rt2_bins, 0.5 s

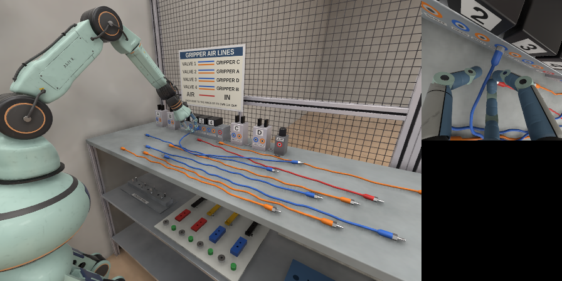R 629 -37 56, 47 -19 -86, -11 -98 16, 15, tips 0 -27 146, 9 5 147, -8 5 146. Base. Camera -127 -748 366, 74 58 -34, 61 -79 -2

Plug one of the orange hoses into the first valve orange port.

0 104 124 162 116 149 164 228 128 128 128 128 128 128 128 128 128 128 128 128
